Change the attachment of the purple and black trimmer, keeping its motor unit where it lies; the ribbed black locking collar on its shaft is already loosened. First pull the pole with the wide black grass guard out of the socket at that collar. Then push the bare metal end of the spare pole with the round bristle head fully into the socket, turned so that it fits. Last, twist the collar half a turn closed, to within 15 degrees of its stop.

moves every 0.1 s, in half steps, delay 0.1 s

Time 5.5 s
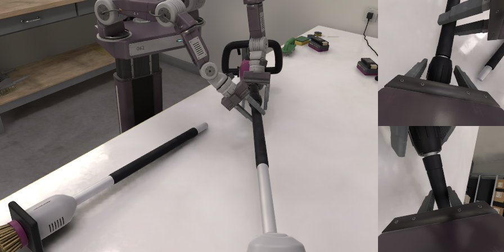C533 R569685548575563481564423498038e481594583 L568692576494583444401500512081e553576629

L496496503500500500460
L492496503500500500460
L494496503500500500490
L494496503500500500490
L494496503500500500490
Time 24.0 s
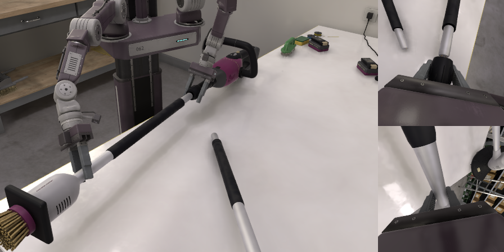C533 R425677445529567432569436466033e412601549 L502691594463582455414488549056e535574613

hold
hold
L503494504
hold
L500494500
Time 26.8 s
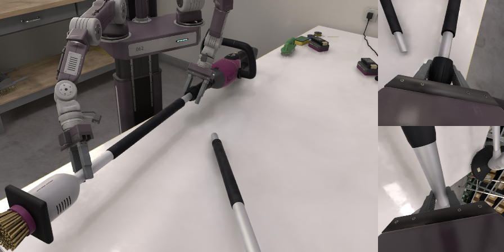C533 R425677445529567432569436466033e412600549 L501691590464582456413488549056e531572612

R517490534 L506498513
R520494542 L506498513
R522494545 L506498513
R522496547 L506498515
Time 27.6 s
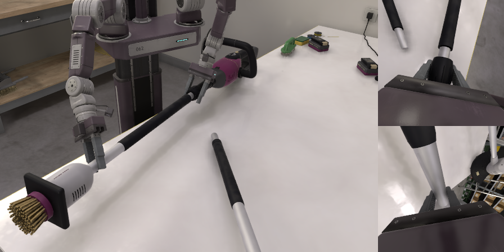C533 R432678458527566431569436466033e416585550 L502692593464582456413488548056e534574613

R521494538 L506498513
R519494534 L506498511
R516494530 L504498512
R512496529
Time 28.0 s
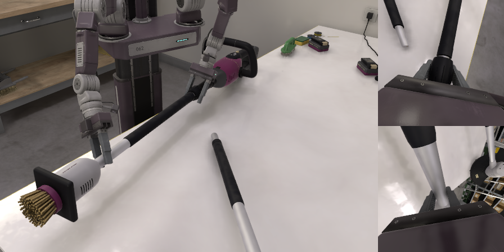C533 R435678464528566430569436467033e418582551 L503693595464582456413488548056e536575613

R512496527 L502496502
R511496525
hold
hold
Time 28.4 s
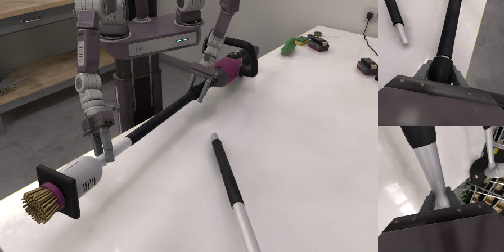C533 R436678466528566430569436467033e418581551 L504693597464582456413488548056e538575614

L497496492
R509498521
R511498523
R511498525
R512498527
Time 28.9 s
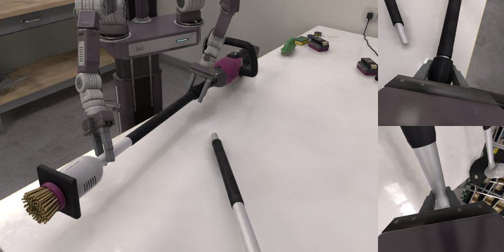C533 R436678466528566430569436467033e418581552 L504693597464582456413487548056e538575614

R512496527
R512498527
hold
hold
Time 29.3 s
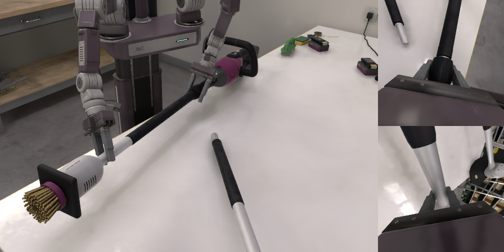C533 R436678467528566430569436467033e418580552 L504693598464582456413487548056e539575615

R511498523
R509498519
R504496514
R501496506
R496496503
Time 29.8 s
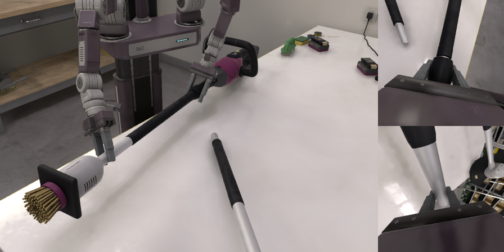C533 R437678466528566430569436467033e418581552 L504693597464582456413487548055e538575615

R494494499
R496492499
R496490501
R496490503
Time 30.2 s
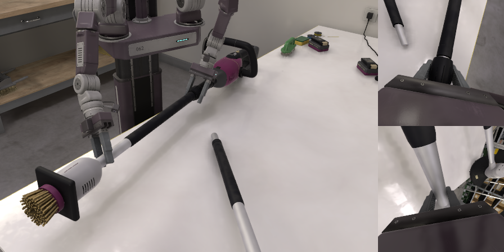C533 R436679465529566431569436467033e417582551 L504693596464582456413488548055e537575613

hold
hold
R499498504 L499498506506500511500
R501508504 L495502507513502522500
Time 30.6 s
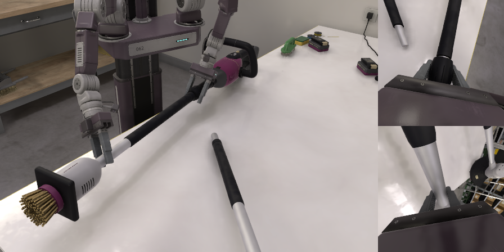C533 R435678465529567431569436467033e417582551 L503693595464582456413488548055e536575613

R501522504502500498500 L493510507521502534500
R501536504504500497500 L491516507523502539500
R498548502504500497500 L491522505526502541500
R496554503504500497500 L491526505528500543500
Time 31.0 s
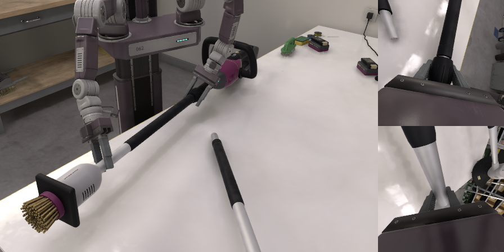C533 R435684464530568432569436466033e417588550 L501696596446578469419463546055e541579615

R497556504504500497500 L491528505528500543500
R497556504504500497500 L491526505528498543500
R497550506504500497500 L493524505526498543500
R497540506502500498500 L493518505526496543500
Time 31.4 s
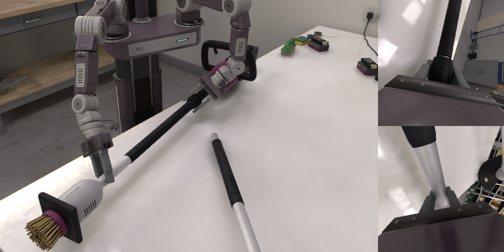C533 R435698463531570435568436464033e416601548 L499702597424563485436431535056e546595614

R499524506502500498500 L495512505521496538500
R499510506 L495506505516496530500
R499498506 L497502504508498517500
hold
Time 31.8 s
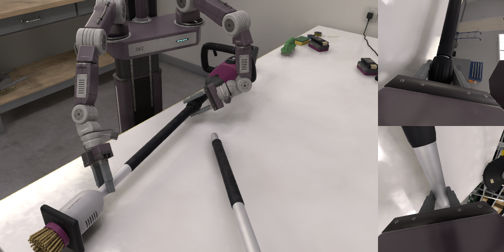C533 R435706463532570437567436462033e416610549 L498704597410542494457412521055e547614616

hold
R501496506 L502500502498500500526
R501498506 L504494501497500496500
R501500506 L506496499490500483500
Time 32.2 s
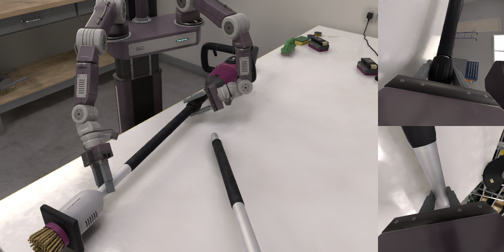C533 R434706463532570436567436462033e416610549 L498704597409541494459411520055e547616616

R501504506 L508498497479500466500
R499506506 L510506499469500450500
L510508499466502440500
R499508506500500500500 L512508500468502440500
